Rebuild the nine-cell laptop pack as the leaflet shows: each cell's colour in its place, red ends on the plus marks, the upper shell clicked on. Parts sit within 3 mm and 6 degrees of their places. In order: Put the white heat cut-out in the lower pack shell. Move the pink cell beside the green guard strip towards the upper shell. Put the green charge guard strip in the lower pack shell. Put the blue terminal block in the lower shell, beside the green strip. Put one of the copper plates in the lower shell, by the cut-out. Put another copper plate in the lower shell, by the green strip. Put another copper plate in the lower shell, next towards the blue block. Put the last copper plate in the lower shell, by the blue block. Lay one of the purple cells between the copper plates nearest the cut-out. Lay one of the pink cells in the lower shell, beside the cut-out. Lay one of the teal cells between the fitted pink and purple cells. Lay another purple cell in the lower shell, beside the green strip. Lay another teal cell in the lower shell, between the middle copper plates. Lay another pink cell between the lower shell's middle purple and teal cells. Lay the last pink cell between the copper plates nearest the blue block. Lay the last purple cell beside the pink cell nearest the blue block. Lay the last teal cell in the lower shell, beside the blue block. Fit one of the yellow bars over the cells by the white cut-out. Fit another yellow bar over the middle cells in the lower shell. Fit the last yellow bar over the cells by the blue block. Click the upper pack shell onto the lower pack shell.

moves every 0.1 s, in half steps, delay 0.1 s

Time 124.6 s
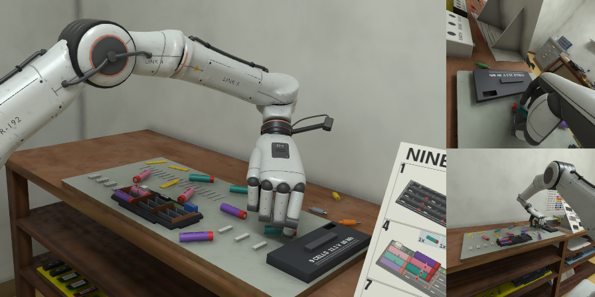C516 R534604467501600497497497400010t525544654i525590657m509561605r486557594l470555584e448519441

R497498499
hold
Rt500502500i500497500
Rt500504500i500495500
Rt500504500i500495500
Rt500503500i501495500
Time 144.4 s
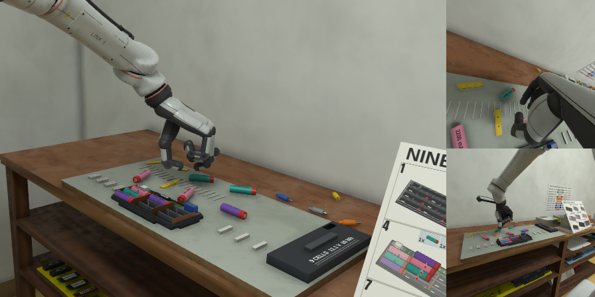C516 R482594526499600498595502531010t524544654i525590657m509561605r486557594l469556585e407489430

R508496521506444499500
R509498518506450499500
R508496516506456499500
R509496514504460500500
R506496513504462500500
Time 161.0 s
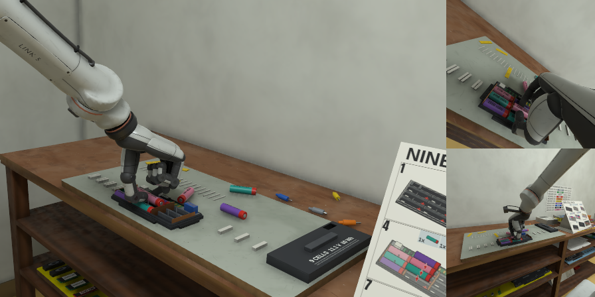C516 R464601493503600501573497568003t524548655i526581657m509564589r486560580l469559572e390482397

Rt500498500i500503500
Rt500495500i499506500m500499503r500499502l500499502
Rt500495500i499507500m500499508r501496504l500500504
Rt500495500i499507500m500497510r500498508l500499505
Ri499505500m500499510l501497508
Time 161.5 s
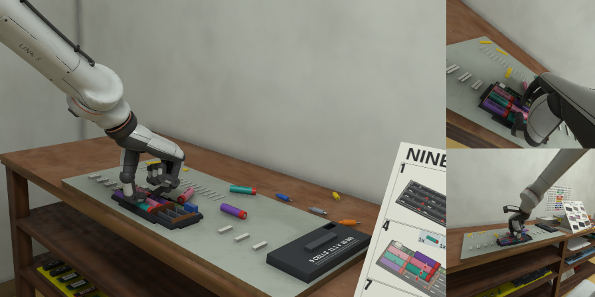C516 R464601493503600501573497568010t524544654i525587656m509562592r486558582l468559574e390482397

Rm499500508r500500505
R502498499r500500503l501499503
Rt500501501m500501503r500500503l501500502
R502492499t500502501i500499501r500500503l501500502
R499482498t500503500i500497500r500500503
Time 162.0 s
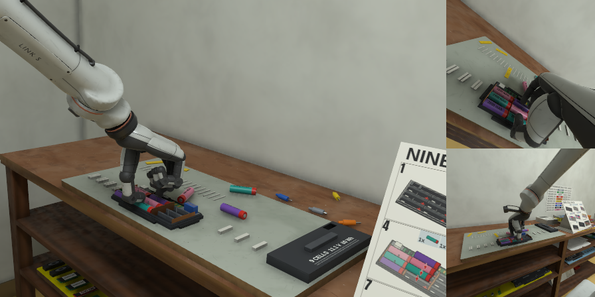C516 R464601493503600501573497568015t524541654i524592656m509562604r486557590l469556582e390482397

R499468498r500500503l500499502
R500460500
R501466502501504502500t500501500i500499500
R505482506501510502500
R514496511498520501500
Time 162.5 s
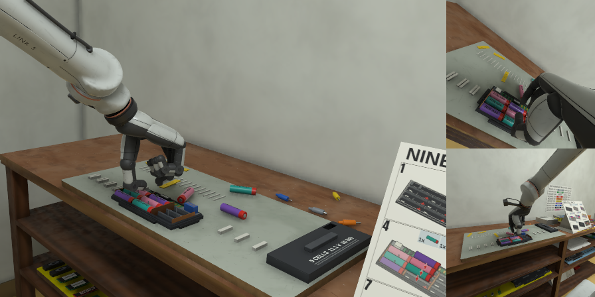C516 R464593494503600502574497567011t524544655i525590657m509562605r486557594l469555585e387482393

R522502518498532501500
R529502528500546500500
R536500533502558499500
R541500538501564497500
R542500540501566497500
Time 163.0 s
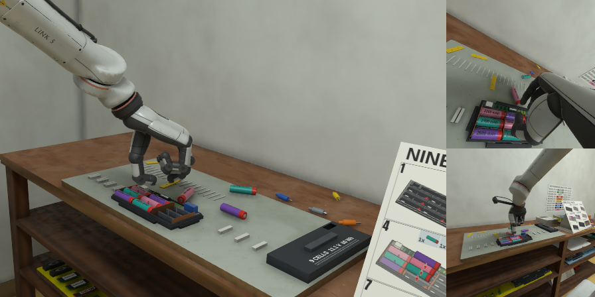C516 R470593499502600501592498538011t524544655i525590657m509562605r486557594l469555585e394482403

R542502540501566497500
R541502538501564497500
R534502533499556498500
R523502524500540500500
R512500512500522500500
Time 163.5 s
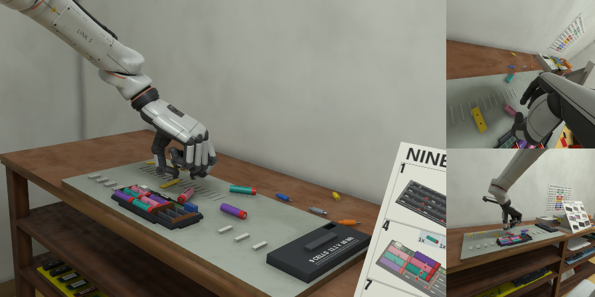C516 R481593510503600501598497480011t524544655i525590657m509562605r486557594l469555585e405487426

R505498502
hold
hold
R500518500500502500500
R500536500499504498500
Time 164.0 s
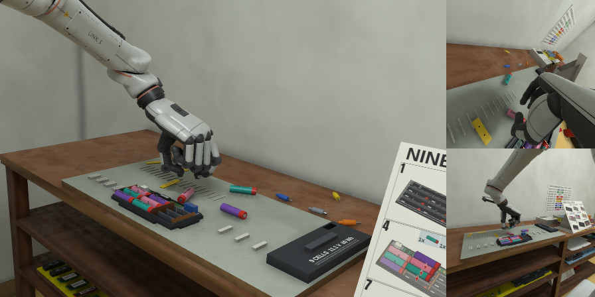C516 R483593511503600501595497470011t524544655i525590657m509562605r486557594l469555585e407489431

R502544499
R501538497
R500528496
R498520496
R499508498
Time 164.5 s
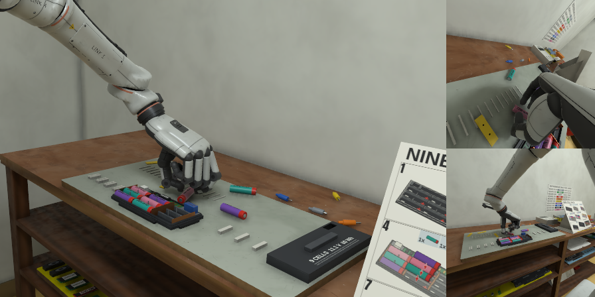C516 R483603512504600500595496469011t524544655i525590657m509562605r486557594l469555585e409492435

R499500498
hold
hold
Rt500504500i501495500
hold
Rt500504500i501495500
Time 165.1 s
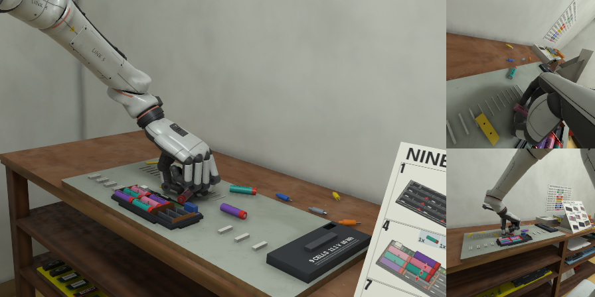C516 R483605512504600500595496469008t524546655i525587657m509562605r486557594l469555585e409492435

Rt500503500i500495500
Ri500495500
Rt500499499i500498499
Rt501503497i501496497m500500498r500501497l501501497
Rt501507496i501493496m500500495r500500496l501501496
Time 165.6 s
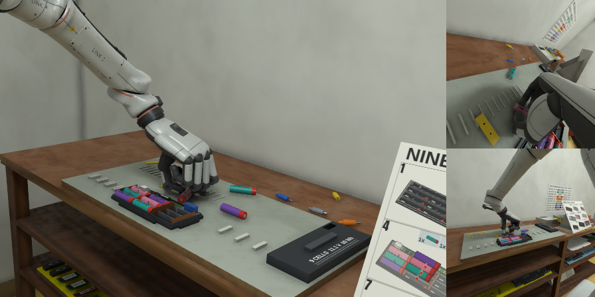C516 R483605512504600500595496469004t524547655i525583657m509562605r486557594l469555585e409492435

R499494498t501508496i501493496r500500496
R499484498t501509497i502492497m500500495r500500496l501501496
R499470498m500500496r500500496
R501456497i501492497m500500496r500500496l501501497
R497452490501492502500m500500496r500501496l500501497
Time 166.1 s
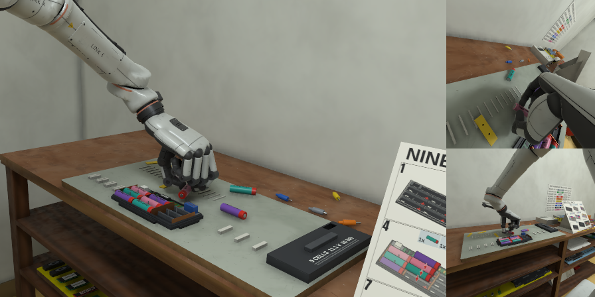C516 R483600512504600500595496469002t525549654i527582657m509562597r486557587l470557579e408491434

R492460475501478502500i501492496m500500496r500501496l500501497
R484470454500460504500m500500496r500501496l500501497
R479476439500444504500m500500496r499501496l500501497
R477482429500436504500
R477492431501438506500m500502498r499502498l500501498
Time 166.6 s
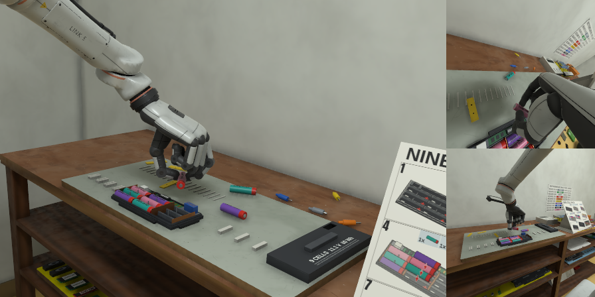C516 R479592501501600501600499503002t525549654i526582657m509562591r486558581l469559574e401485417

R478496437500442504500
R482498444500448504500
R482500449500454504500m500500499r500502499
R485506456499460503500
R488512461499464503500
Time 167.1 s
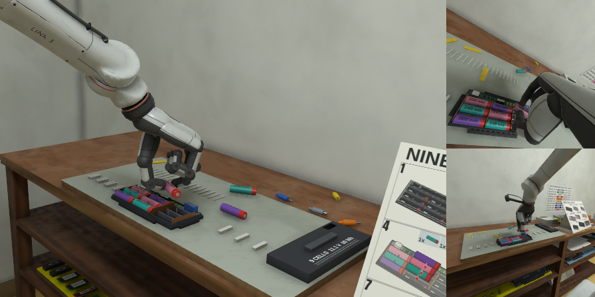C516 R474592486498600499586502550003t525549654i526582657m509564589r486561580l469559572e390482397

R490520465497468504500
R490522471499474503500
R492518479499480503500
R496512487498488501500
hold
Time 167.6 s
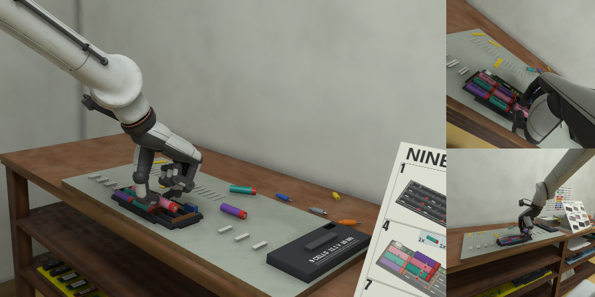C516 R471597479497600497571504570002t524549654i526582657m509564589r486561579l469559572e386482394

hold
R499498498
hold
R499502498499500498500
R499506498492502493500
R497508499487504486500
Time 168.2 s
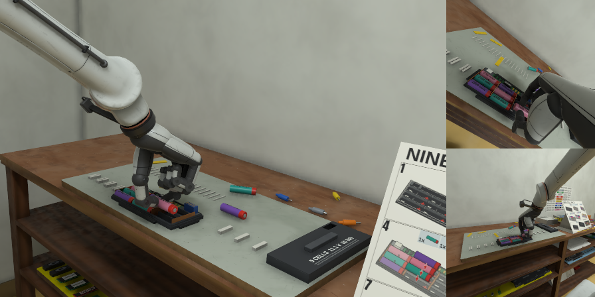C516 R471598478498600495571505570002t524549654i526582657m509564589r486561579l469559572e386482394

R498506501486502485500
R501506502
R501506502
R496506502
R495504503503500501500
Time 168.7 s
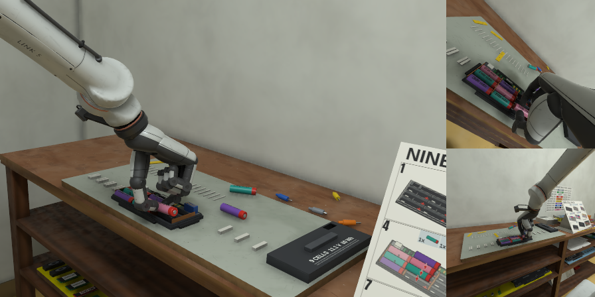C516 R471600478506599488572505569002t524549654i526582657m509564589r486561579l469559572e387482394

R498504501508500507500
R503504496512500512500
R505510496512500512500
R503514496508500507500
R501512497
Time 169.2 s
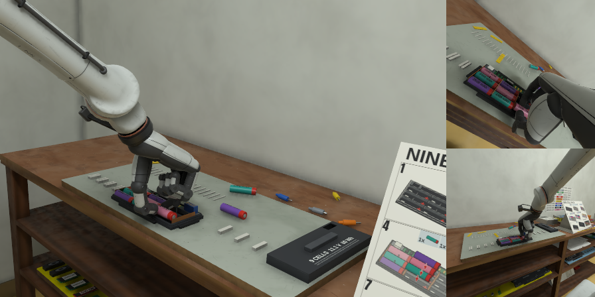C516 R471602478498600495572504570002t524549654i526582657m509564589r486561579l469559572e388482395

hold
hold
Rt501504499i501495498
Rt500501500i500499500
Rt500499500i500501500
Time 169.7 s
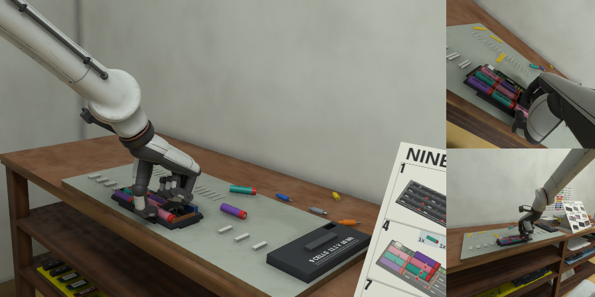C516 R471603478498600496572504570003t525549654i526581656m509564589r486561579l469559572e388482396

Rt500499499i500502500
Rt500498499i500503500
Rt500498499i499504500
Rt500496500i499505501
Rt500498500i499505501
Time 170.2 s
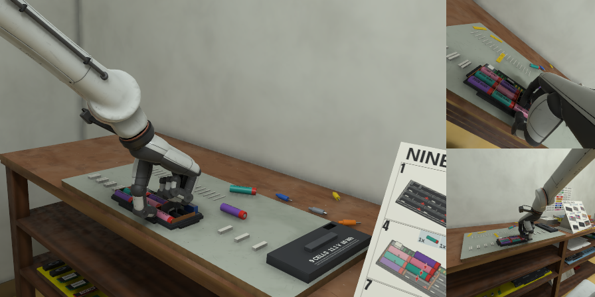C516 R471603478498600496572504569007t524546654i526584655m509564589r486561579l469559572e388482396

Ri499505501
Rm500499505r500499502l500499502
R502498499i500501500m500498510r500497509l501497507
R502496499m500498512r500498506l500498505
R500490500t500500501m499499510r500496506l501497505
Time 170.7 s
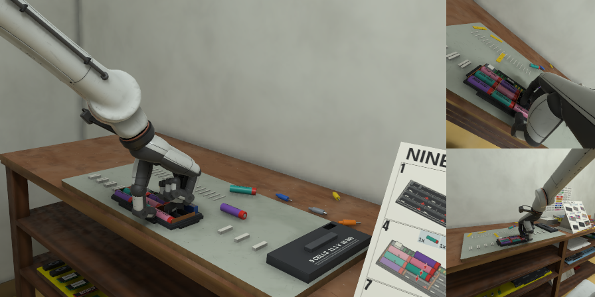C516 R471603478498600496572504569011t524544654i525590656m509562596r486559585l469557577e388482396

R499482498m499500506r500497505l501498504
R499472498l501498504
R500462500m500501502r500500503
R509462505r500501502l501500502
R526474507502500499500r500501502l501501502
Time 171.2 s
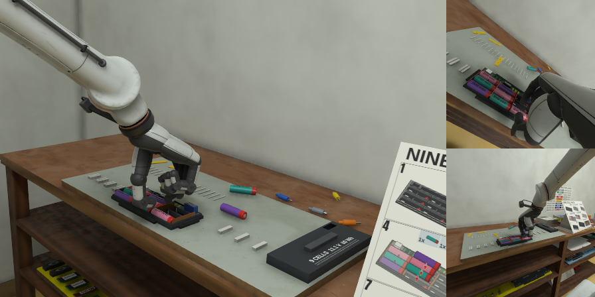C516 R471596478498600496572504569011t524544655i525590656m509562604r486556591l470554582e386482393

R546488513502498499500m500500501r500501502
R570492521504498498500l500501501
R585494528505498497500l500500501
R587498529505496496500
R586500527506496495500
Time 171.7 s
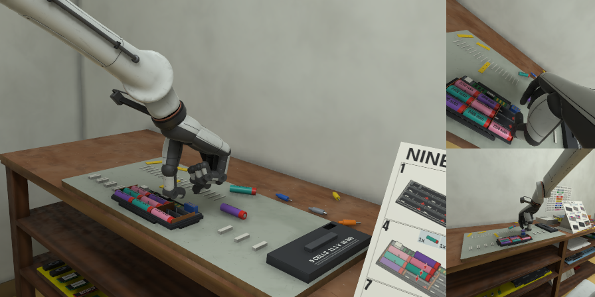C516 R488593484499600499570502571011t524544655i525590656m509562605r486557593l470555584e394482401

R586500527506498495500
R575498521506498495500
R554498516
R533498508
R512498505503500496500
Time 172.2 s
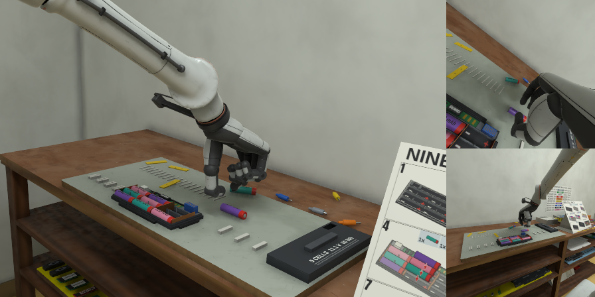C516 R507594490501600502569498573011t524544655i525590656m509562605r486557594l470555585e409485410

hold
hold
R499498498
R499498498
R499506498
R499524498
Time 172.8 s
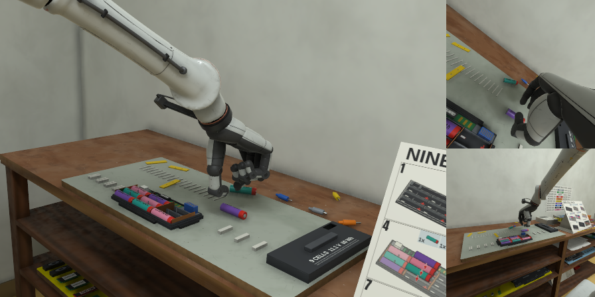C516 R508593490502600503568496573011t524544655i525590656m509562605r486557594l470555585e410485410

R499540498
R499542498
R499534498
R497526499
R499516498
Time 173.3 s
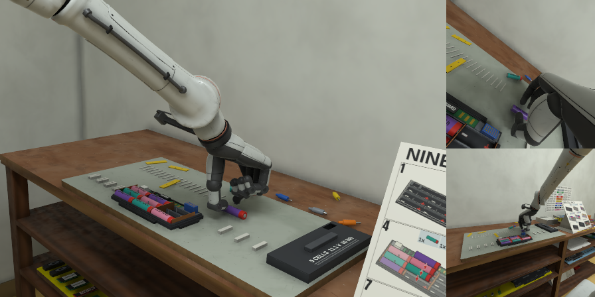C516 R508602490502600503568497573011t524544655i525590656m509562605r486557594l470555585e414486413

hold
hold
hold
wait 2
R498498501
hold
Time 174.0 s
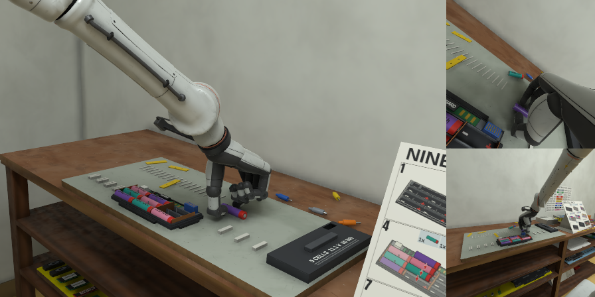C516 R508605490502600503568496573011t524544655i525590656m509562605r486557594l470555585e415486413

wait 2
Rt500505500i500495500
hold
Ri500495500
Rt500503500i500495500
Ri501495500
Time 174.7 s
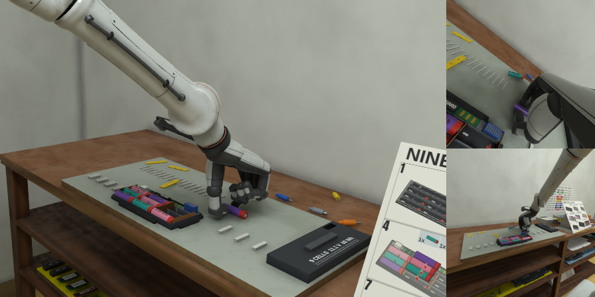C516 R508605491502600503568496573004t524548655i525586657m509562605r486557594l470555585e415486413

Rt500498499i500499499
Rt501501498i501497498m500500499r500500499l500500499
Rt501505497i501494497m500500495r500500496l501500496
Rt501509496i501493496
Rt501508497i501494497m500500495r500500496l501501496
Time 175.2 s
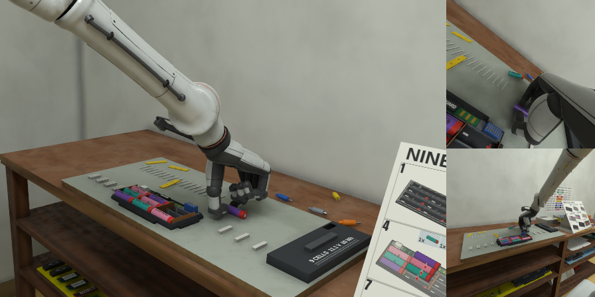C516 R508605491502600503568496573003t525548654i526582656m509562603r486557592l470555583e415486413

R499494498t501509497i501493497m500500496r500500496l501501496
R499486498m500500496r500500496
R500472500i501492497m500500496r500501496l500501497
R500458500m500500496r500501496l500501497
R492454497498500501500m500500496r499501496l500501497
